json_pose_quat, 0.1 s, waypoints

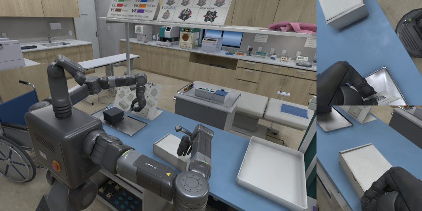R 359 -364 152, -23 25 -94, 88 47 -9, 0, tips 15 41 124, 22 51 126, 4 50 125, -13 51 122, -28 53 110. L 506 79 200, -13 66 -74, -6 74 67, 0, tips 15 -38 124, 21 -49 125, 4 -52 124, -13 -48 122, -28 -59 109. Base. Camera -326 -657 788, 75 48 -45, 56 -83 4
{"right": {"position": [0.359, -0.364, 0.152], "rotation": [0.165, -0.513, -0.841, -0.046], "gripper": 0.000, "thumb": [0.015, 0.041, 0.124], "index": [0.022, 0.051, 0.126], "middle": [0.004, 0.050, 0.125], "ring": [-0.013, 0.051, 0.122], "little": [-0.028, 0.053, 0.110]}, "left": {"position": [0.506, 0.079, 0.200], "rotation": [0.051, 0.054, -0.932, -0.355], "gripper": 0.000, "thumb": [0.015, -0.038, 0.124], "index": [0.021, -0.049, 0.125], "middle": [0.004, -0.052, 0.124], "ring": [-0.013, -0.048, 0.122], "little": [-0.028, -0.059, 0.109]}, "base": [0.000, 0.000, 0.000]}

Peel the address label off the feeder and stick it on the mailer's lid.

{"right": {"position": [0.354, -0.363, 0.153], "thumb": [0.015, 0.044, 0.123], "index": [0.021, 0.048, 0.125], "middle": [0.004, 0.049, 0.125], "little": [-0.027, 0.054, 0.109]}, "left": {"position": [0.499, 0.045, 0.200], "rotation": [-0.007, -0.097, -0.928, -0.359], "thumb": [0.015, -0.043, 0.123], "index": [0.021, -0.050, 0.125], "middle": [0.004, -0.050, 0.124], "ring": [-0.013, -0.047, 0.122], "little": [-0.027, -0.059, 0.109]}, "base": [0.000, 0.001, 0.000]}
